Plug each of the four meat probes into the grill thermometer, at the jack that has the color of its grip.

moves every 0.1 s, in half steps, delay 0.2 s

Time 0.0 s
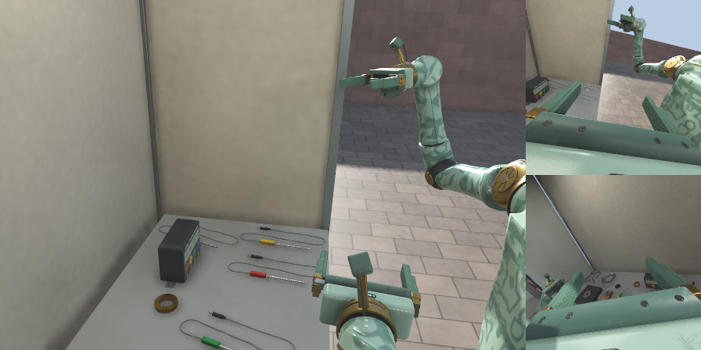C523 R557545504410506458459516590110e631609521 L542589385521507598598504479110e574634298

hold
B500496494
B500487480
R503500506 B500477462
L503498511 B499468448
B499464442
B499465444
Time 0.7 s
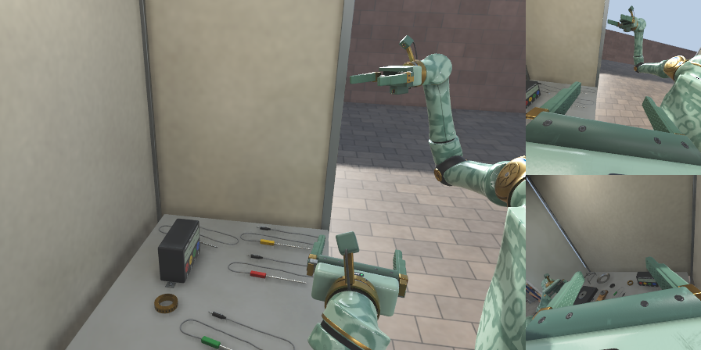C523 R570545521406507467469516594110e646609531 L543589404531507595595504469110e566634316

B499471453
B500481469
B501491487
B502496497
B505496498
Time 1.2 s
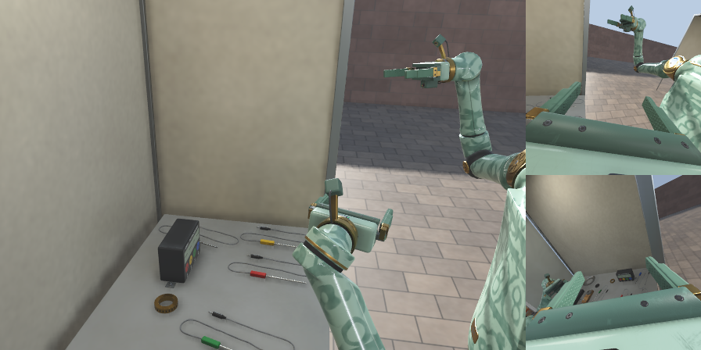C523 R593545544402506481482516597110e667609542 L550589432544507590590504456110e559634339

B509493495
L501500505 B512490493
B515487491
B518485489
B521482487
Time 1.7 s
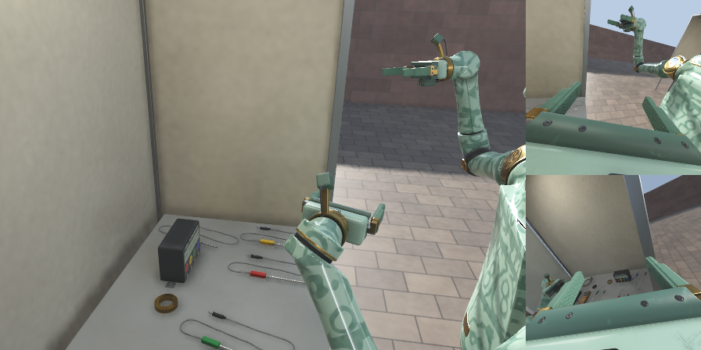C523 R592545551402506483484516597110e668609548 L546589440546507589589504454110e554634348

B523480485
R500502504 B525478484
B527476483
B529475482
B530474481
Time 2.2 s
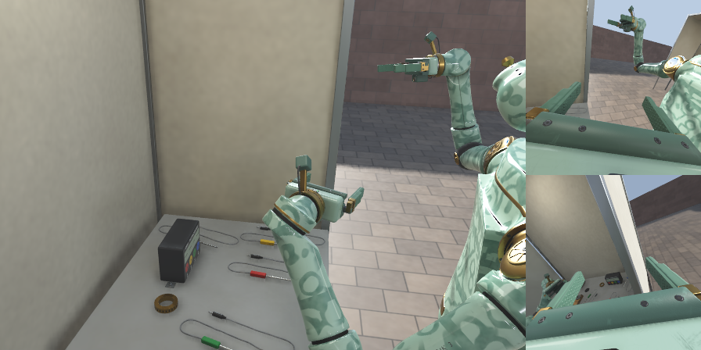C523 R592545567401506488489516598110e667609558 L541589458550507586586504450110e545634364

B531473480
B531472480
B532472480
B532472480
B531472480
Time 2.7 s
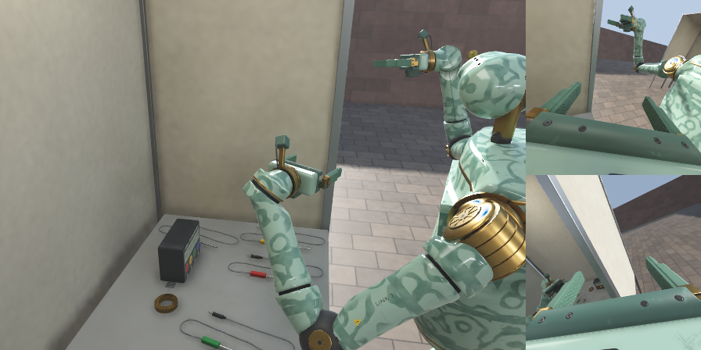C523 R594545593400506496497516599110e668609580 L534589488557507582582504443110e530634396

B530473481
B529475482
B527476483
B525478484
B523480485
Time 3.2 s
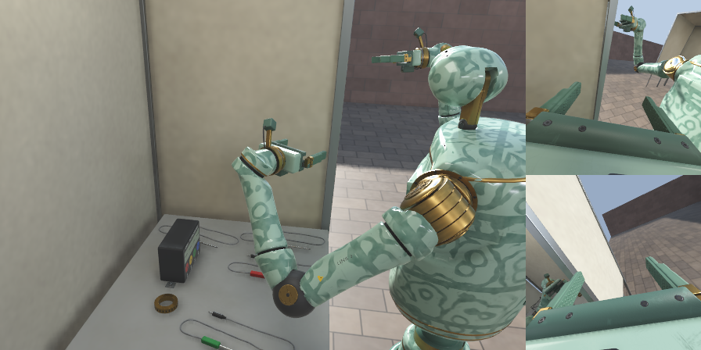C523 R597545613400506502503516599110e670609594 L530589513562507578578504438110e521634419

B521482486
B518484488
B515486491
B512489493
B509493494
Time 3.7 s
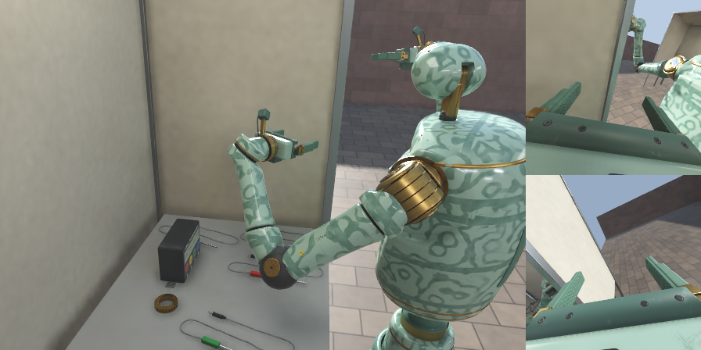C523 R600545630400506508509516598110e673609608 L528589534566507575575504434110e513634443

B506496496
hold
hold
hold
hold
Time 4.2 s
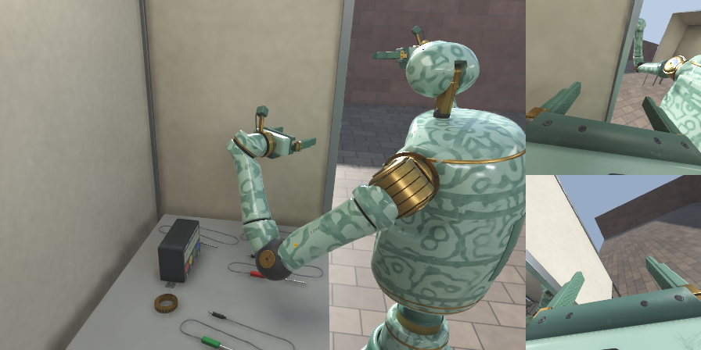C523 R601545633401506509510516598110e673609611 L528589538567507574574504433110e512634447

hold
R500500500 L500500500
R500510500e511506497 L500510500e487498484
R498528500e517520496 L500528500e476504471
R498542501e516534496 L498542500e473516468
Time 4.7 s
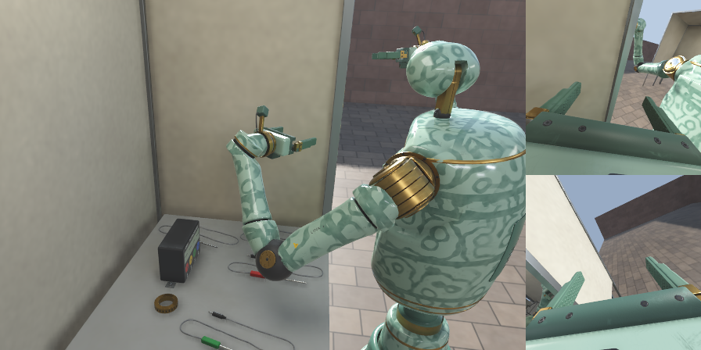C523 R601545633401506509510516598110e673609611 L528589538567507574574504433110e512634447

R498546501e511542499 L498546500e476522473
R500542500e506540500 L500544500e479524478
R503530497e503532503 L502532499e481520485
R505512495e504516501 L503512497e485506488
Le492496492
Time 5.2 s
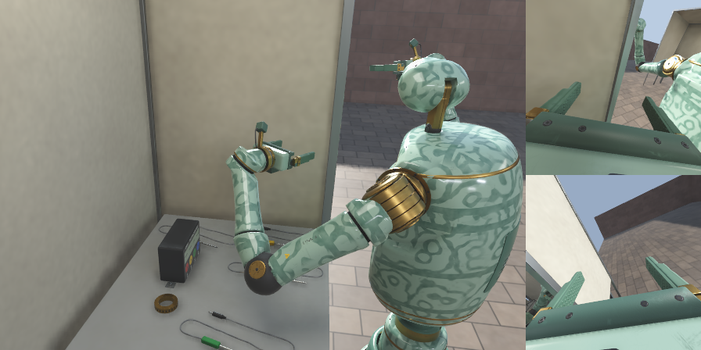C523 R601557634401506509510516598110e677620610 L528601538567507574574504433110e505639439

hold
hold
hold
hold
E511499
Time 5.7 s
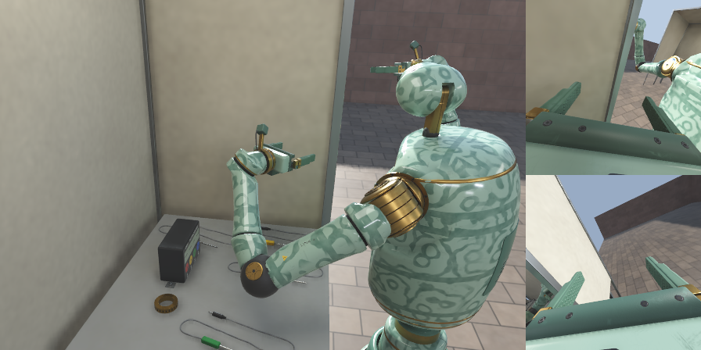C523 R601557633401506509510516598110e677620610 L528601538567507574574504433110e504639438

E534497
E565495
E597493
E624491
E643489
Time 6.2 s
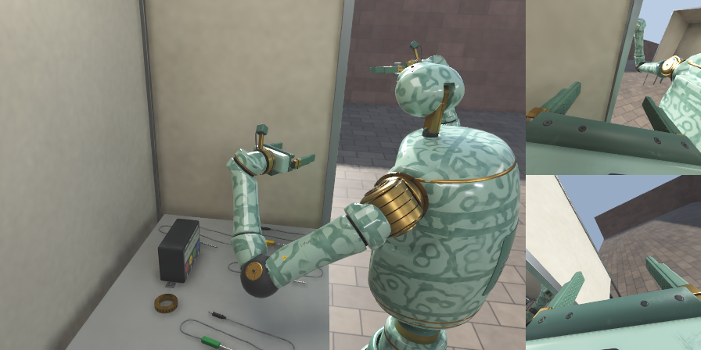C523 R601557633401506509510516598110e677620610 L528601538567507574574504433110e504639438

L501500498 E653489
E653489
E643489
E623491
E594493
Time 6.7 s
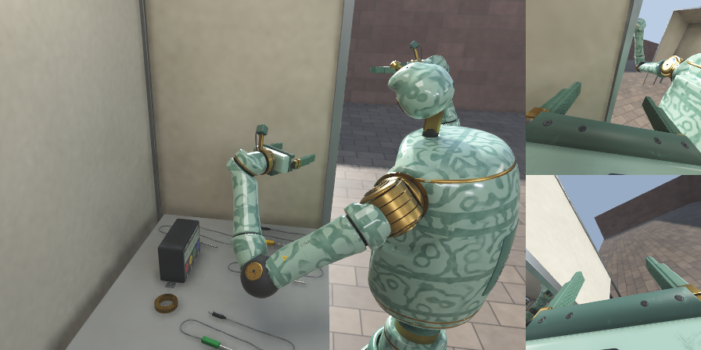C523 R601557633401506509510516598110e677620610 L528601538567507574574504433110e504639438

E560495
hold
hold
hold
hold
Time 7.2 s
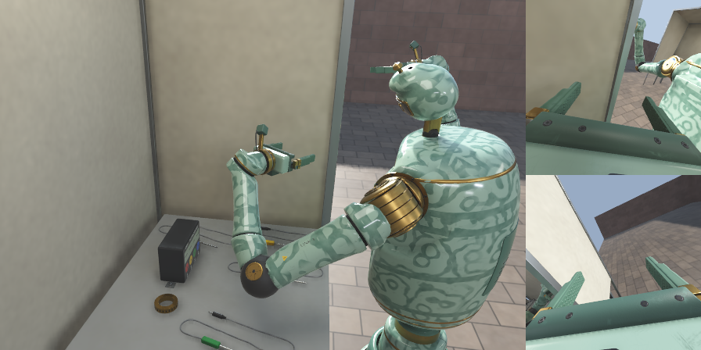C523 R601557633401506509510516598110e677620610 L528601538567507574574504433110e504639438

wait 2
L498502502498496500497
L494506506494490500490
L490512510488484498500
L483516513484478497492
L479522517482472497500
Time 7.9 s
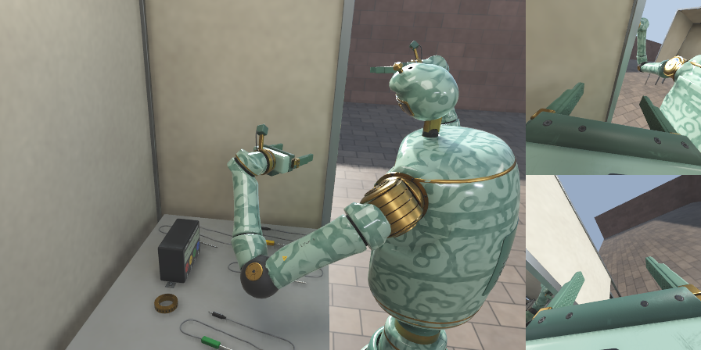C523 R601557633401506509510516598110e677620610 L527602538564508576576502435100e504638437

L479524517480468497492
L479524515478468497500
L477524515478470497491
L478526511480468497500
L480526509480468497491
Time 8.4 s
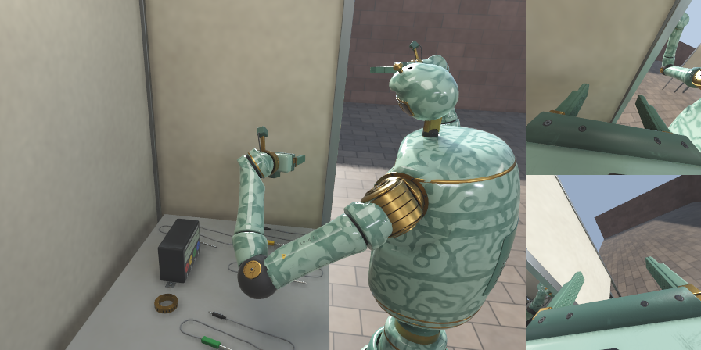C523 R601557633401506509510516598110e677620610 L522608543544521587590490457084e502634433

L482526505480468497500
L482526503480468497491
L482526501480468497500
L482526499480468497491
L482528497480468497500
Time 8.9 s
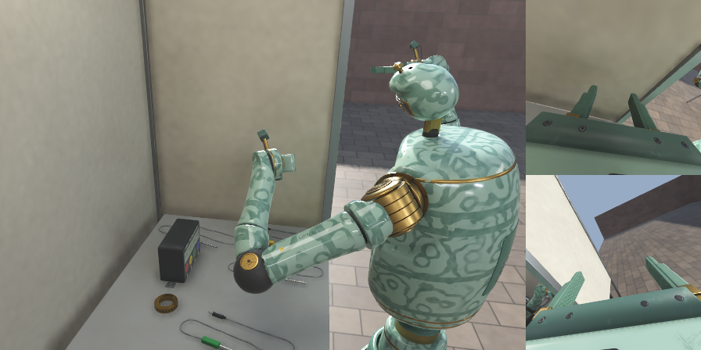C523 R601557633401506509510516598110e677620610 L517615545518536591598482488057e500630431

L482530495480468495490
L484530493480468495500
L486532489480468497490
L486532487482466497500
L487532485482466495500
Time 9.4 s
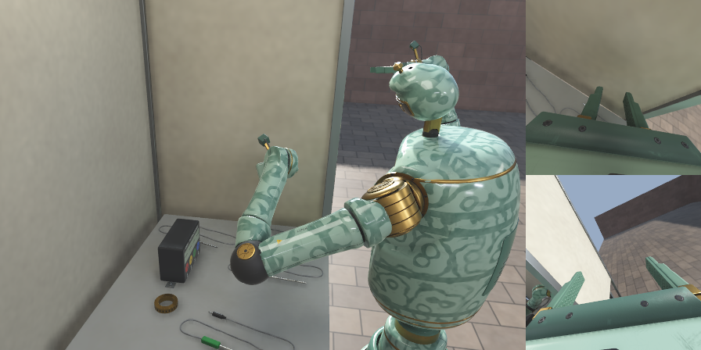C523 R601557633401506509510516598110e677620610 L511624544491554584595479524028e498626436

L489534482482468495500
L491536478482468497500
L493538474480468497500e483448513
L493536472482468495500e478412509
L491538466482466495500e480404509
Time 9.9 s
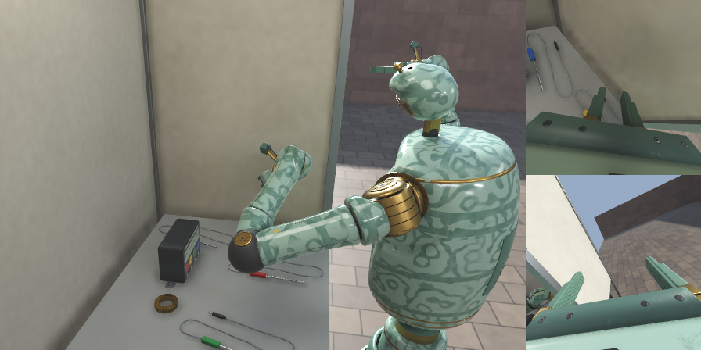C523 R601557633401506509510516598110e677620610 L508634540470567568582482555028e496620441

L493540462482466495500e487420518
L498542458484466495500e493432520
L500544454484466495500e497444522
L500542448484466495500e499454522
L504542442484466495500e501466522
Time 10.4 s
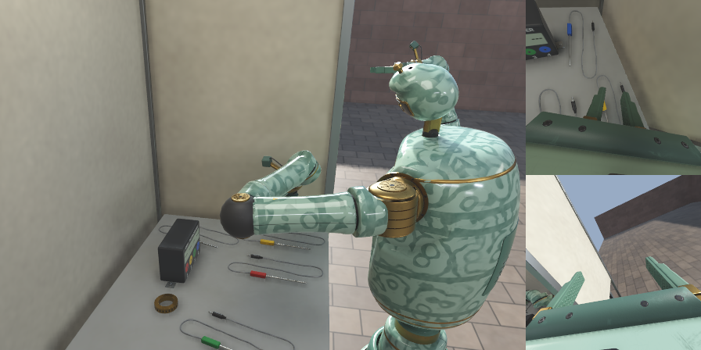C523 R601557633401506509510516598110e677620610 L506644531456576547562488577028e493602444

L506542436486466495500e501470516
L511542434488466498500e499478514
L506544442488472498500e501490516
L500542458490478498500e501498514
L491538480e500498506
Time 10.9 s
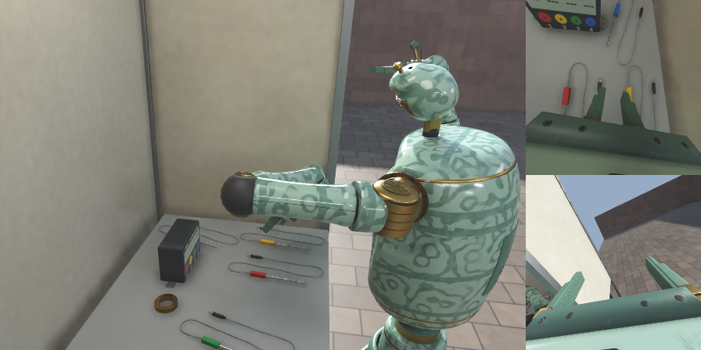C523 R601557633401506509510516598110e677620610 L507656515448582522534496594028e493593448

L488530496e502500506
L492516500e502500504
hold
hold
hold
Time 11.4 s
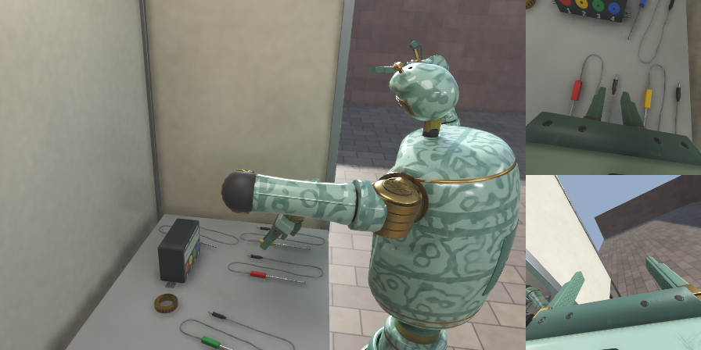C523 R601557633401506509510516598110e677620610 L505665510447584513524500597028e493593450

hold
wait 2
L496510504
L490524506500498500500e500502510
L484542509e501502520
L477550513e501508520
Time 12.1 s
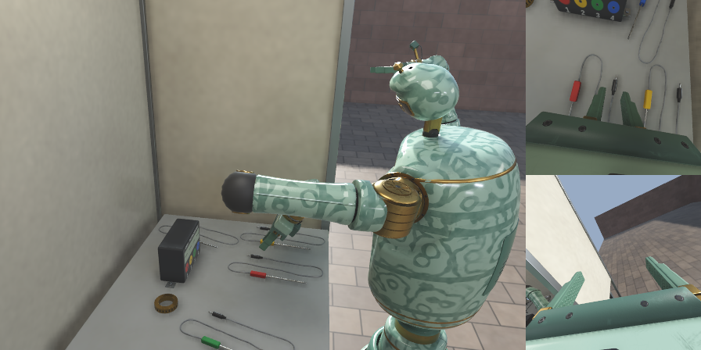C523 R601557633401506509510516598110e677620610 L505666510447584513524500597028e493593450

L480542509e501510514
L486528503e500506506
L492514502e500504502
L496508500e500502500
L498502500
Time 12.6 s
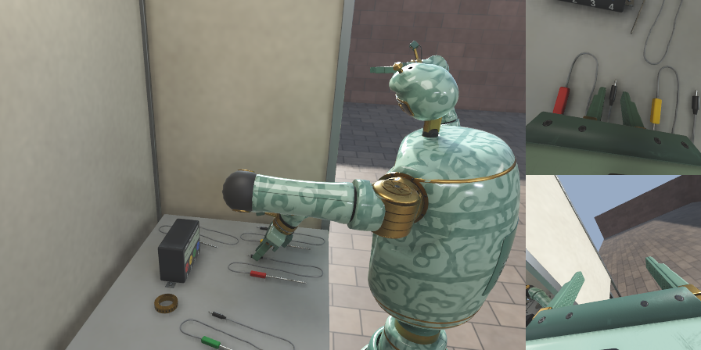C523 R601557633401506509510516598110e677620610 L500676513447584512523500597028e493595454

hold
hold
L500500500500500500472
hold
hold
hold
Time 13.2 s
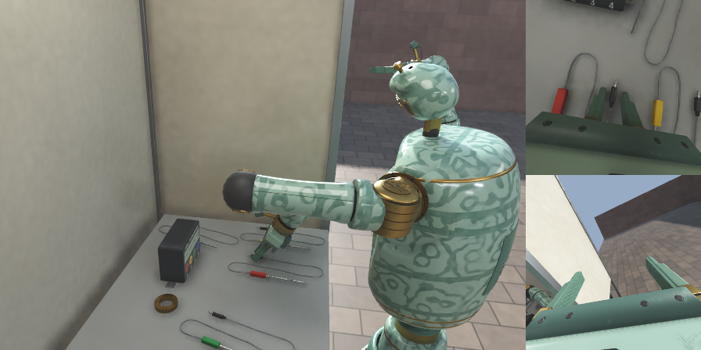C523 R601557633401506509510516598110e677620610 L499677513447584513523500597012e493595455

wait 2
L500484500
L498466498
L490444490500498500500
L479432477
L454452454500494500500
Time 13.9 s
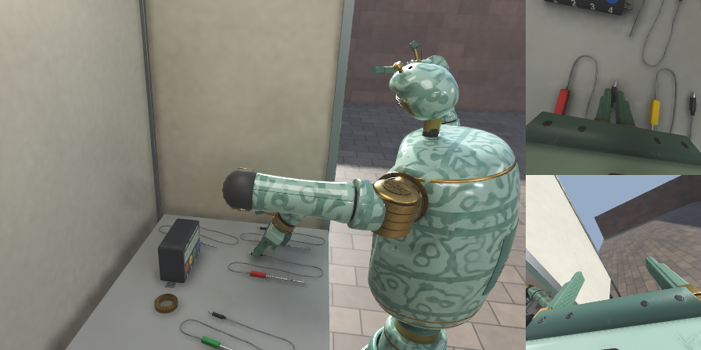C523 R601557633401506509510516598110e677620610 L499674513447584513523500597010e493593453

L433480433500492500500
L421496423500492500500e512500396
L419498421500492500500e518498397
L423498425500492502500
L427504433498492502500
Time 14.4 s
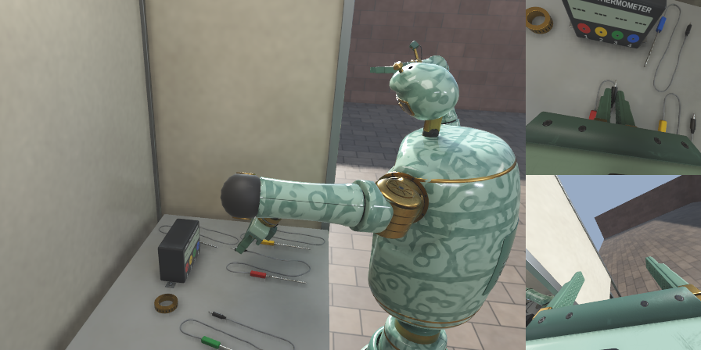C523 R601557633401506509510516598110e677621610 L484664497447584510518500598010e496587426

L434518457
L445534482500498500500
L458528498
L472514503
L486502503
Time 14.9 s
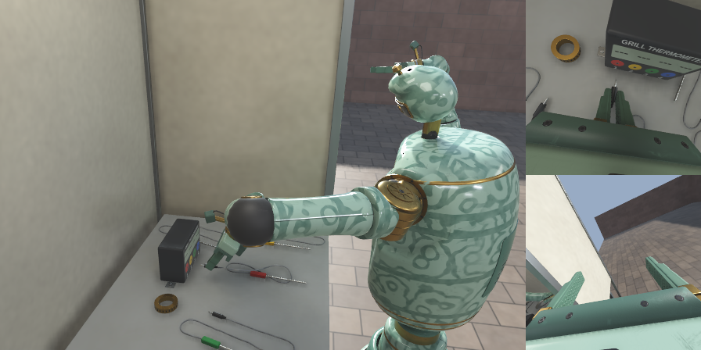C523 R601557633401506509510516598110e677621610 L466669485446584507513500599010e498592416

L496500502
hold
hold
hold
hold
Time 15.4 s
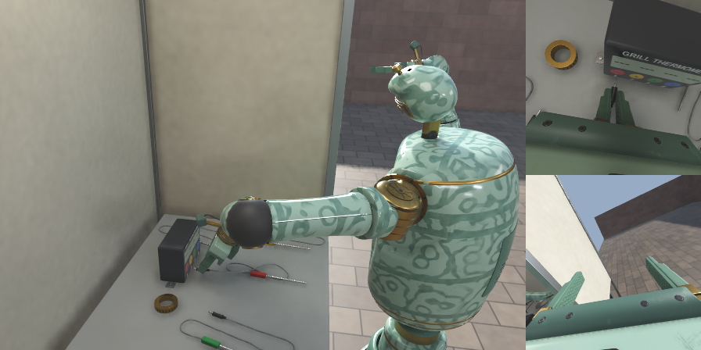C523 R601557633401506509510516598110e677621610 L463670486446584508514500599010e498592417

hold
L492498500
L484496501500498500500
L482498501
L484498501
L482498501
L480498503
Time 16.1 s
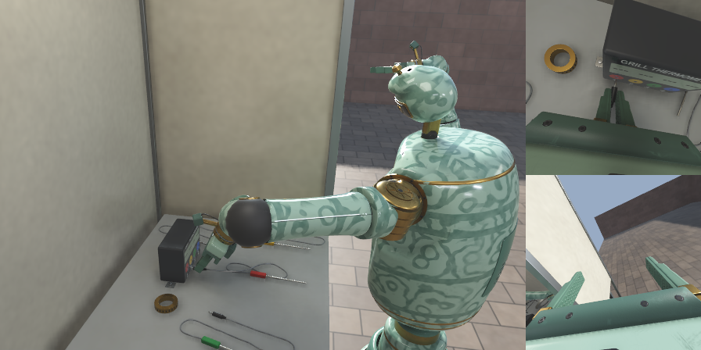C523 R601557633401506509510516598110e677621610 L460669486446584507513500599010e498592418

L476498503
L474498503
hold
hold
L498498500
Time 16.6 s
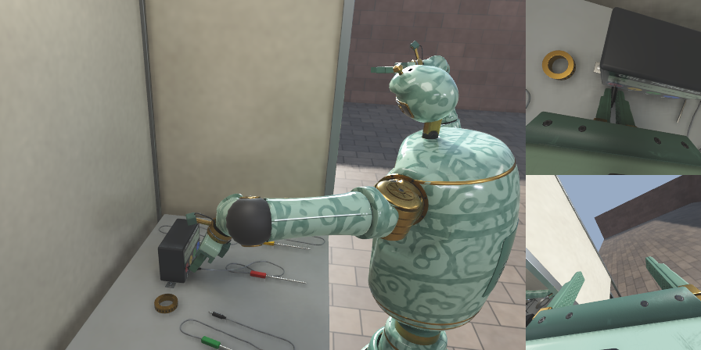C523 R602557633401506509510516598110e677621610 L456669486447585507513500599010e497593419

L504498500
L506498500
hold
hold
L506498498500500500512
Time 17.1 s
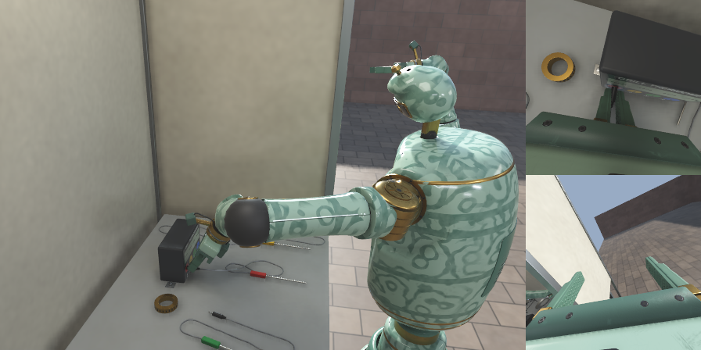C523 R601557633401506509510516598110e677620610 L456669486446584507513500599010e497593418

hold
hold
L500500500
hold
hold
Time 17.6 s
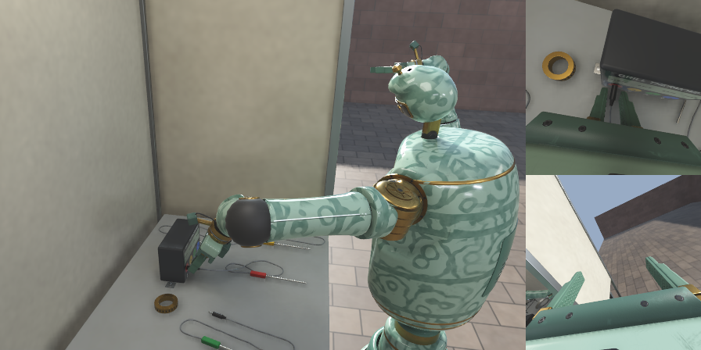C523 R601557633401506509510516598110e677620610 L457669486446584507513500599022e497593418

hold
L510486498
L520472499500500500503
L536456505
L553448520500502500500e502470504
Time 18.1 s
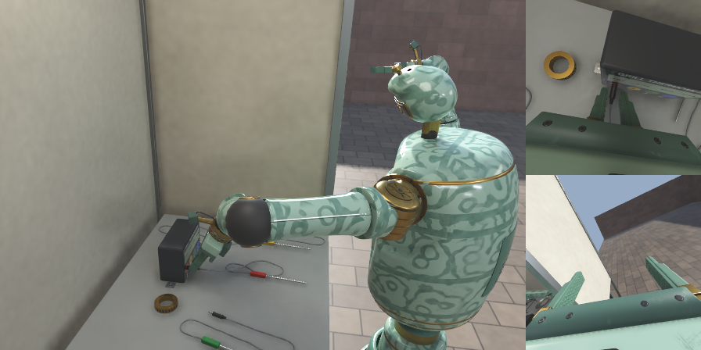C523 R601557633401506509510516598110e677621610 L458667486446584507513500599022e498592418

L564464549e488468542
L567490575500504500500
L569504587
L569504589500504500500
L571506585500504498500
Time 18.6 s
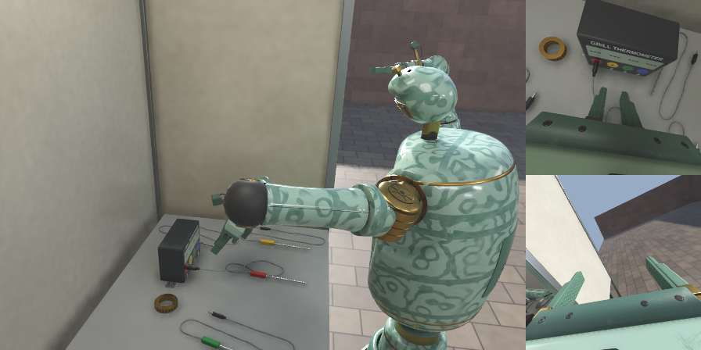C523 R601557633401506509510516598110e677621611 L475660501446584508515500599025e495586431

L569506585500504498500e498492606
L569506587500506500500
L569504589
L569506587500504498500
L569504587502504498503
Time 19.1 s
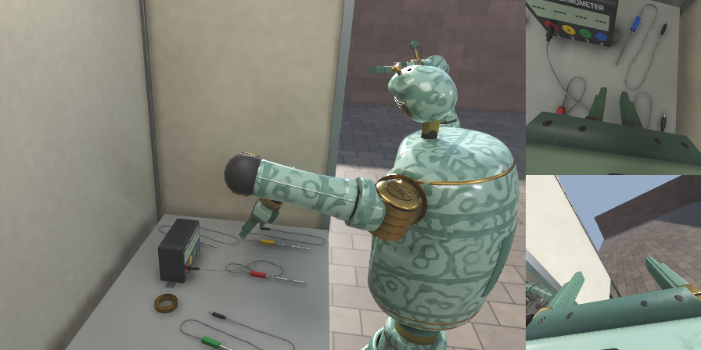C523 R601557633401506509510516598110e677620610 L492661522446584510519501598025e494585454

L569504587502506500500
L567506583
L555512574500504500500
L540520564
L515524539
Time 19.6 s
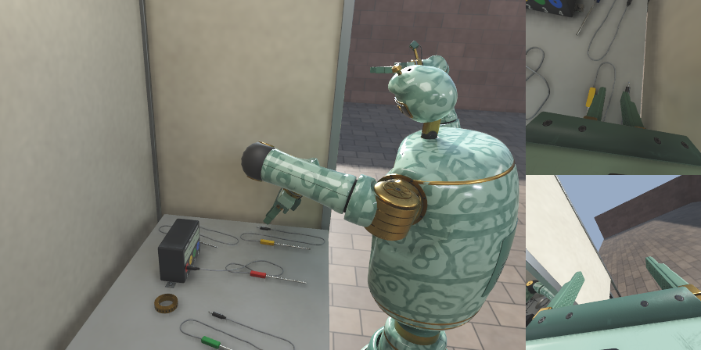C523 R601557633401506509510516598110e677620610 L509663546447584511522500598028e502588481

L493526514502502500500
L488516502
hold
hold
hold
